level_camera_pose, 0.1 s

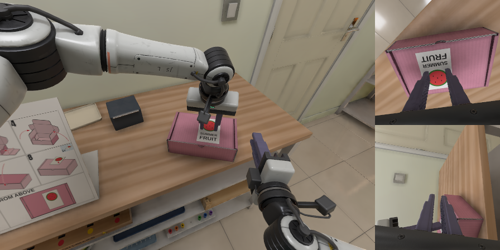R 199 372 313, 13 17 98, -2 98 -17, 14. L 73 402 401, 6 95 30, -98 0 18, 36. Base. Head 6 45. Camera 501, 0 70 71, 100 0 0
R550593328513517598498598483014 L518600350506595530402500518036 B500500500 E500500

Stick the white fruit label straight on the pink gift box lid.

L517601345506595530402500518036
